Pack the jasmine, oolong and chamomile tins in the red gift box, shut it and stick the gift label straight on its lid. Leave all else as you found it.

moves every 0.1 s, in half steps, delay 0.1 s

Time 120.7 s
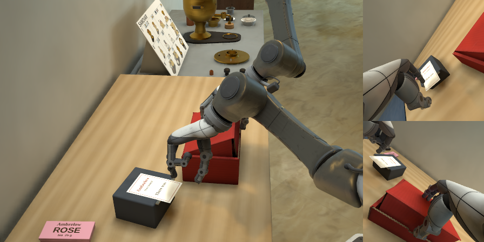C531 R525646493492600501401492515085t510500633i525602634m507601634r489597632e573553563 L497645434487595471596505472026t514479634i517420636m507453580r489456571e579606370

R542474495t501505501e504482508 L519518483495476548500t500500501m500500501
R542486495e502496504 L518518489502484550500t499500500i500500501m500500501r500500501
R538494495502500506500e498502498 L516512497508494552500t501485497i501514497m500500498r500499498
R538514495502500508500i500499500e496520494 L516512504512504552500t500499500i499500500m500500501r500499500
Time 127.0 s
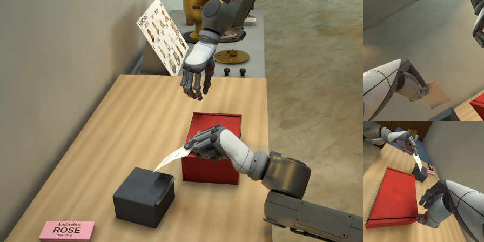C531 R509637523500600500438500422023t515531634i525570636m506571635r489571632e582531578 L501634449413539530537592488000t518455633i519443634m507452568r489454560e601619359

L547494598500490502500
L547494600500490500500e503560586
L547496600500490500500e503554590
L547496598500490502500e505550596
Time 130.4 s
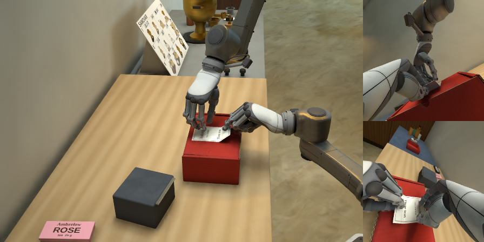C531 R511648499500600500438500422023t515531634i525570636m506571635r489571632e574542565 L526651493420559511559580501000t518455633i519443634m507452568r489454560e617650408

Lt504487495
Lt504487495
L502498498t504487495
R502498498 Lt505487495
Lt505487495
Lt505487495
L504498498t505487495
Lt505487495
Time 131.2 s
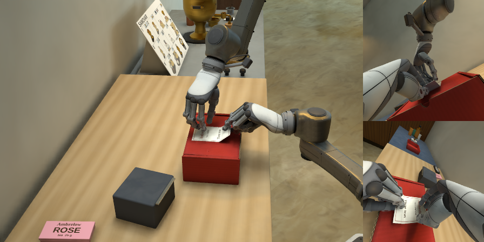C531 R511648499500600500438500422023t515531634i525570636m506571635r489571632e574542565 L526651493420559511559580501000t518455633i519443634m507452568r489454560e617650407

R504498500 L502498498t502493498i500506498
R506500498 Lt500501500i500501500
R510506498 Li500499500
R516512498 Lt500501500
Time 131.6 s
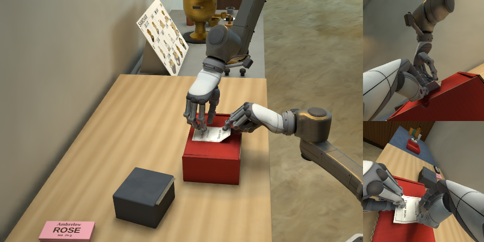C531 R511649498500600500438500422023t515531634i525570636m506571635r489571632e574542566 L527651493420559511559580501000t518456633i519443635m507452568r489454560e617650407

R516516498 Li500499500
R510518498 L500496498t500501500i500498500
R506516498 L500492500t499506500i500495500m500500501r500500501
R504514500i500501500 L498488500t498512500i499491500m500500502r500502505
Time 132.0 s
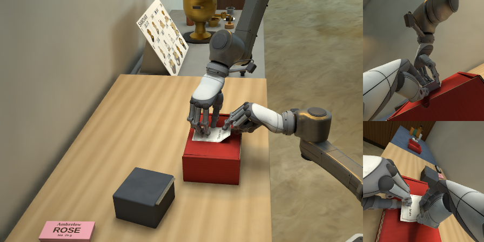C531 R513652498500600500438500422023t515531634i525570635m506570635r489571632e574545567 L526651493420559511559580501000t517457633i519441635m507452568r489454560e617650407

R504516500 L498486500t498512500i498491501m500501508r500503507e488496502
L498488498t498510500m500501505r500503507
Ri500503501m501502501 L500490498500500496500m500503505r500501506
L500494498498498488500i499499500m500502504
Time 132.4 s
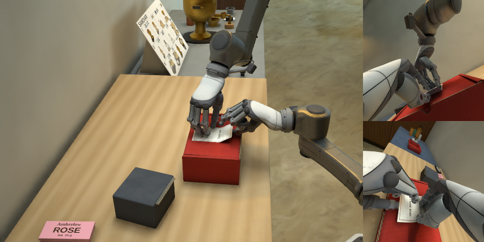C531 R513652498500600499438499422022t515531634i525569635m506570635r489571632e574546568 L525649493420559511560580501013t515472634i517431636m507453574r489457568e615649407

L498494498497498480500m500501504
Ri501504501 L496494498495500472500t500499500r500500501
L496496500495500468500t500498500m500499502e485496518
Rm500503501 L496498500495500466500t500498500e466488511
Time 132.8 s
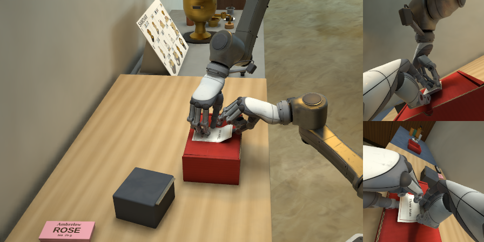C531 R513652498500600499438499422022t515531634i525569635m507570635r489571632e574547568 L525649493431572509572569500014t515473634i516430636m507455578r489457571e616649411

Rt500499501i501504502 L496496500497500470500t500497500e458484507
L500496500497500476500m500499501e464484505
Ri501505502 L504498500497500484500t500498500e472488501
Rm500502501 L506496498498502492500e478490495
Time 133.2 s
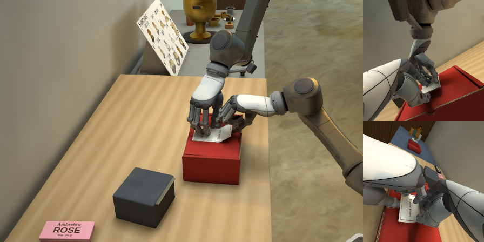C531 R513652498500600499438499422023t515531634i525569635m507571635r489571632e574546568 L525650493446584507584554498011t515469634i516430636m507454579r489457571e609647412

Ri501506501 L508496498500500496500
Ri501507501 L508494498500500496500
Rt500499500 L510494498
L510492498500500498500t500502501
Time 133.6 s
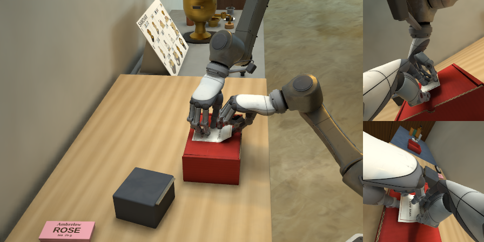C531 R513652498500600500438500422023t515531634i525570635m507571635r489571632e574546568 L526650493450586507586551498009t516468634i516430636m507453580r489457571e607646411

Rt500498500i500506502m500501502 L506496498
L504498500500500498500
L506498498500500498500
Ri501507501 L508498498500500498500t500499499e496496498
